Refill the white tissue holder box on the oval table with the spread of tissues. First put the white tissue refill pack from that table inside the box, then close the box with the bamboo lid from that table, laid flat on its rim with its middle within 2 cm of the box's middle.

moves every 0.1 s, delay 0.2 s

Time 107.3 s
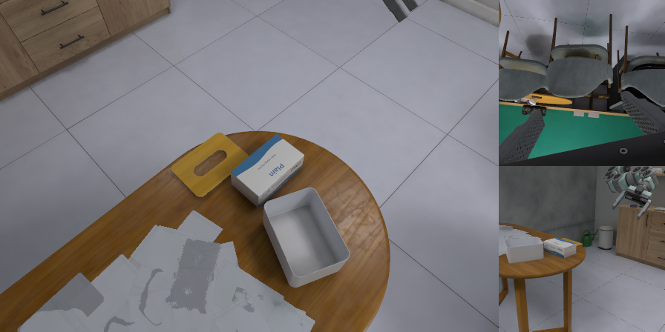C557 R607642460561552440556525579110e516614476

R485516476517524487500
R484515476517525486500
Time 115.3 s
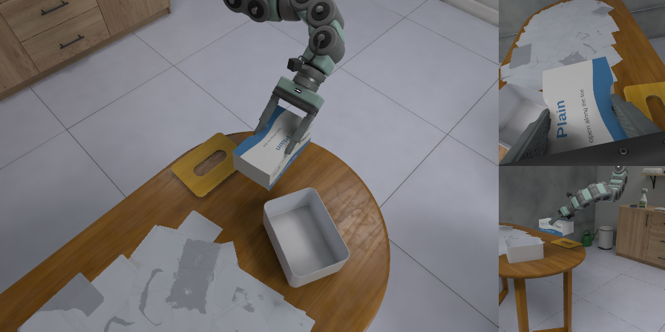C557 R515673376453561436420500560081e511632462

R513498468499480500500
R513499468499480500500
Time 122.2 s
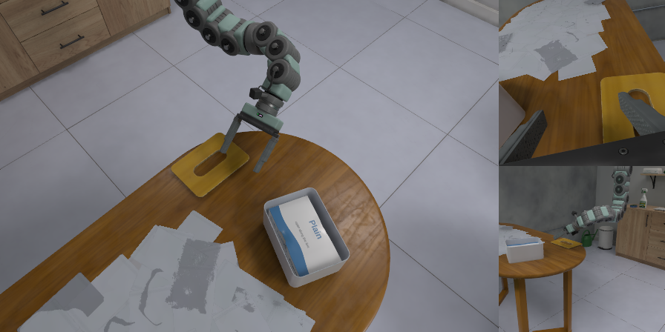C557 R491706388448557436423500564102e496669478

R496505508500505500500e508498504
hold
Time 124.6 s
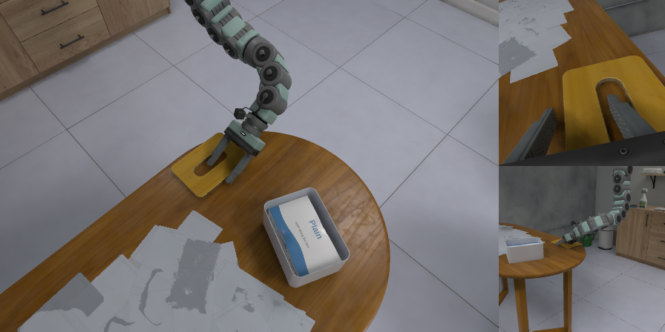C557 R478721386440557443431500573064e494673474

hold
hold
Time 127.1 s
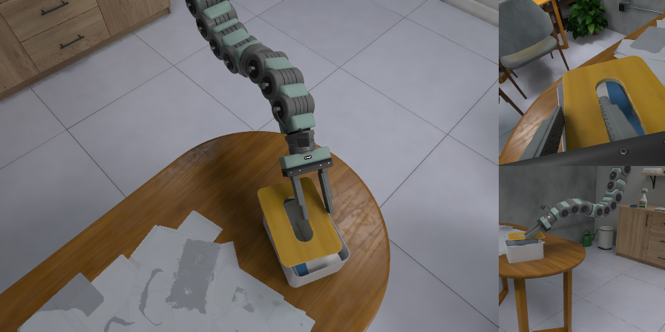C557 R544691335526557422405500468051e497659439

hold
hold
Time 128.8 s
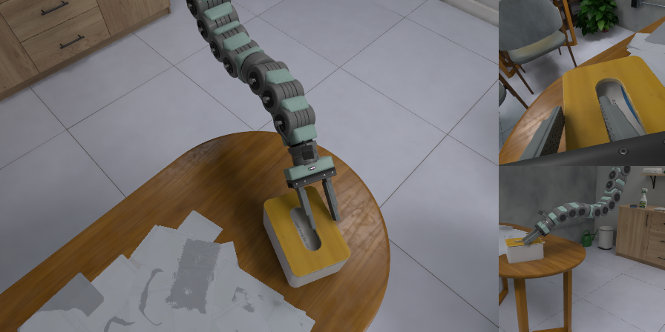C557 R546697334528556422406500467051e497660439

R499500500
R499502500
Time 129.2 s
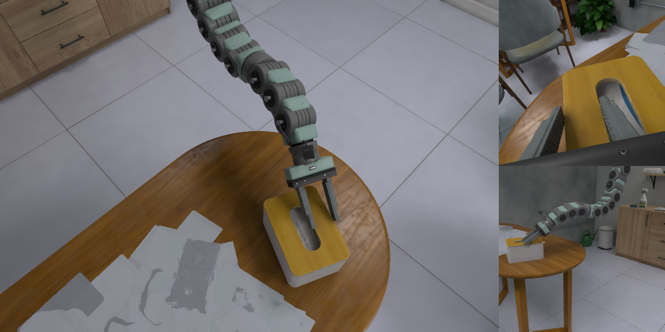C557 R546697334527556422406500467051e497660439

R500500500
hold
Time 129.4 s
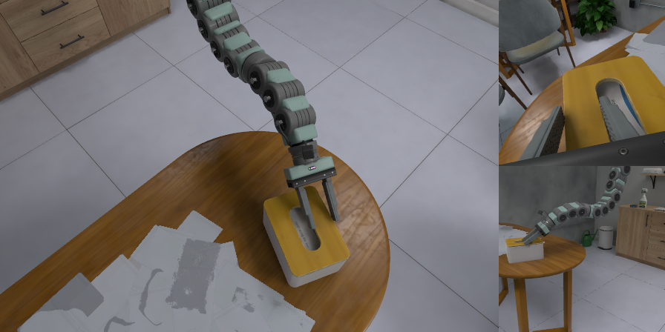C557 R546697334527556422406500467051e497660440

hold
hold
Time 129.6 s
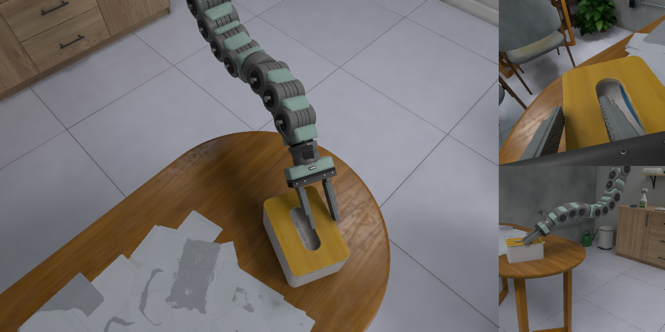C557 R546697334527556422405500467051e497660439

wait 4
R500500500500500500519
hold
hold
hold
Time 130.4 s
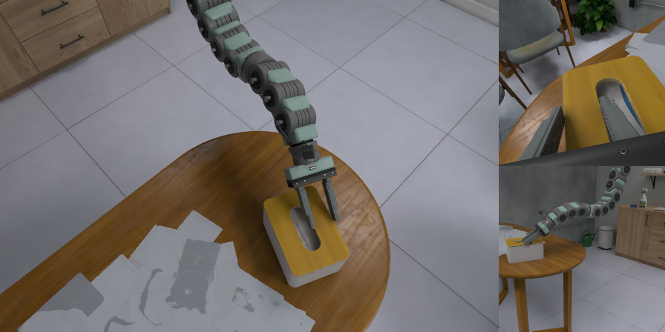C557 R546697334527556422406500467055e497660439

hold
hold
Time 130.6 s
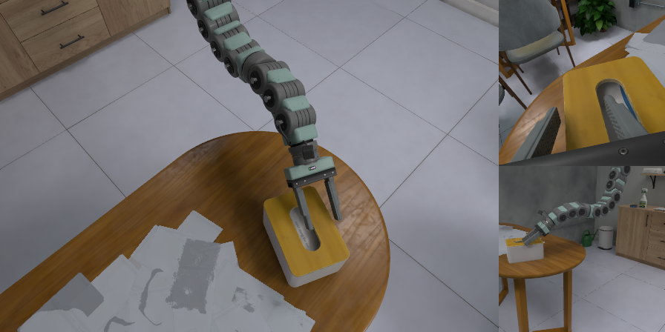C557 R546697334527556422406500467070e497660439

R500498501
R498492503
R497483508
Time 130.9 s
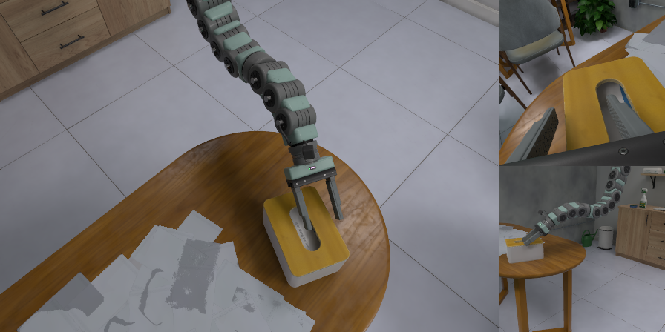C557 R546697334527556422405500467070e497660440

R494474517
R491469526
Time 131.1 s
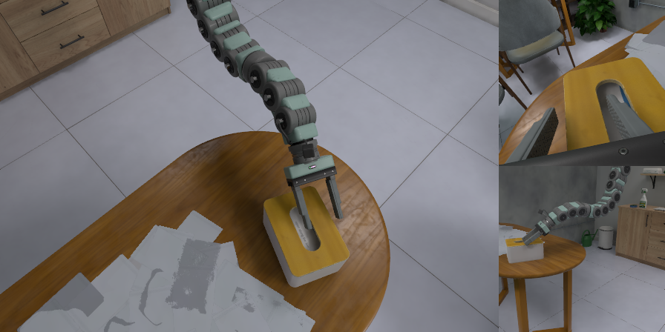C557 R545694335527556422406500467070e496660441

R489467530
R490471530
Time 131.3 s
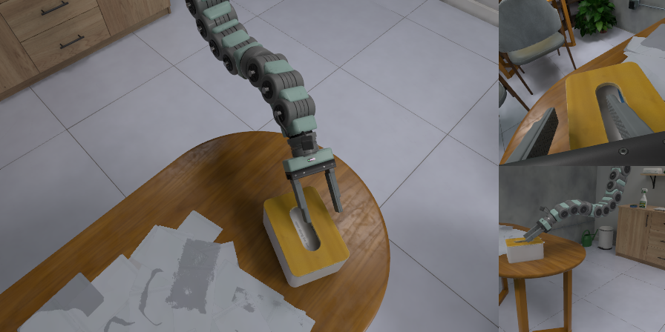C557 R544688340527556422406500467070e495659445

R492478523
R495484514
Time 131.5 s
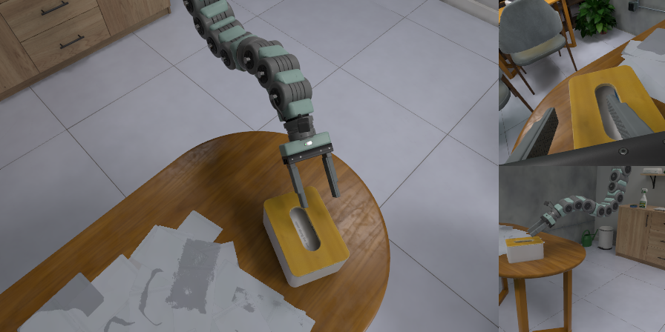C557 R541682347527556422406500467070e493659449

R497494507
hold
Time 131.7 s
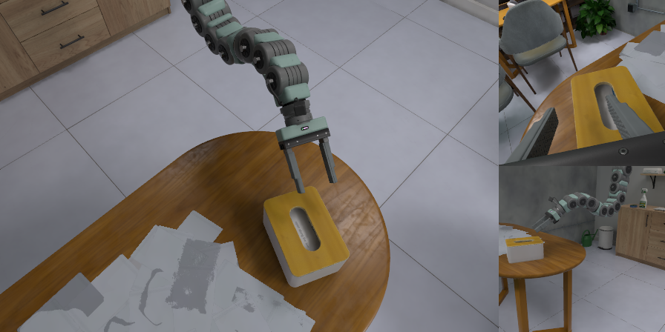C557 R540677351527556422406500467070e492658452

hold
hold
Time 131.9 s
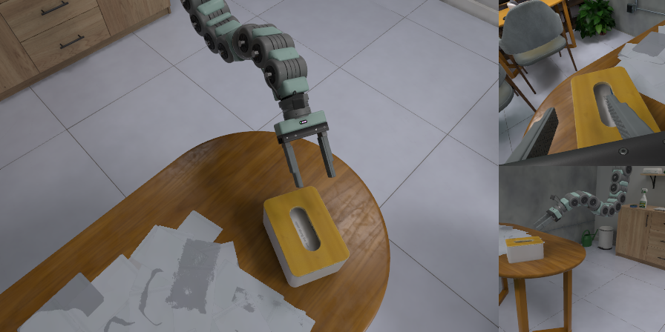C557 R539676352527556422406500467070e492658452

hold
hold
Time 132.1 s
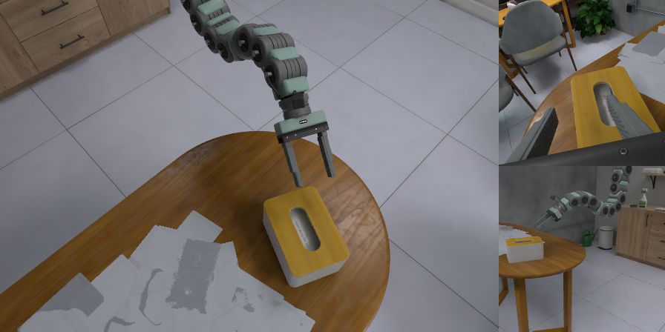C557 R539676352527556422406500467070e492658452

hold
hold
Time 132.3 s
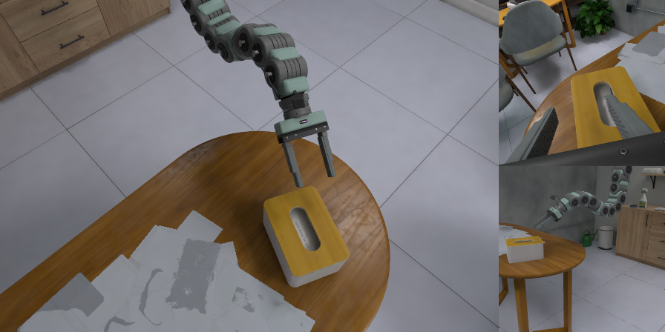C557 R539676352527556422406500467070e492658452

hold
hold
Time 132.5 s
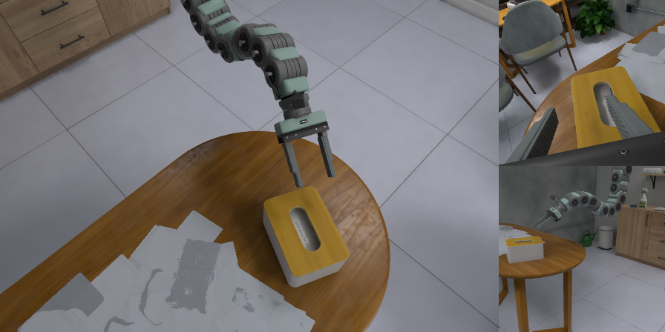C557 R539676352527556422405500467070e492658452

hold
hold
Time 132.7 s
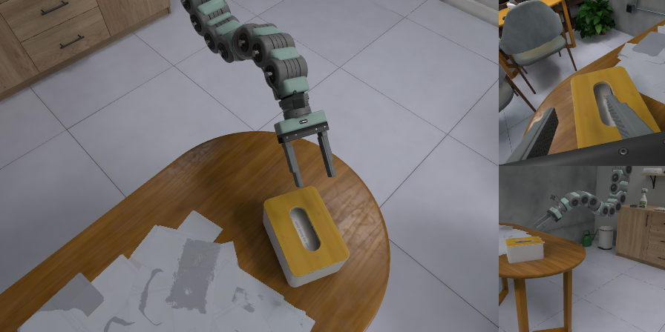C557 R539676352527556422405500467070e492658452

done
